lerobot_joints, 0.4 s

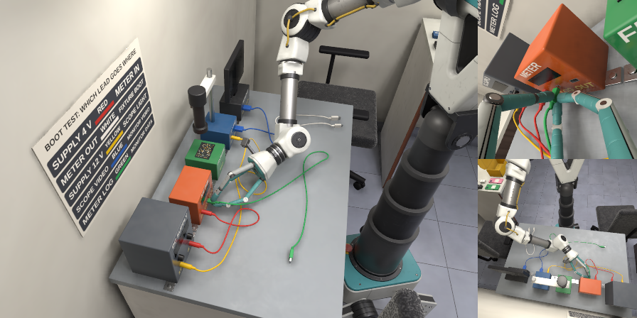R joints 51 38 -116 88 -58 -51 -49, 588 -27 837, 87 40 -30, -24 -18 -95, 0, tips 0 -11 196, 2 2 200, -4 2 200. Torso joints 470. Base. Camera 625 592 1635, -12 -69 -71, -99 16 0
{"j1.pos": 51.1, "j2.pos": 37.6, "j3.pos": -116.2, "j4.pos": 87.9, "j5.pos": -57.8, "j6.pos": -50.8, "j7.pos": -49.4, "grip.pos": 0, "thumb_x.pos": 0.0, "thumb_y.pos": -11.3, "thumb_z.pos": 196.2, "index_x.pos": 2.0, "index_y.pos": 2.2, "index_z.pos": 200.2, "middle_x.pos": -3.8, "middle_y.pos": 1.8, "middle_z.pos": 200.1, "t1.pos": 469.6, "forward.pos": 0.0, "left.pos": 0.0, "turn_left.pos": 0.0}

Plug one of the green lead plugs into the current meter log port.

{"j1.pos": 51.5, "j2.pos": 37.6, "j3.pos": -115.9, "j4.pos": 87.6, "j5.pos": -56.6, "j6.pos": -50.3, "j7.pos": -50.3, "grip.pos": 46, "thumb_x.pos": 0.0, "thumb_y.pos": 25.7, "thumb_z.pos": 178.7, "index_x.pos": -50.2, "index_y.pos": -29.1, "index_z.pos": 160.3, "middle_x.pos": 48.6, "middle_y.pos": -28.4, "middle_z.pos": 161.0, "t1.pos": 469.6, "forward.pos": 0.0, "left.pos": 0.0, "turn_left.pos": 0.0}
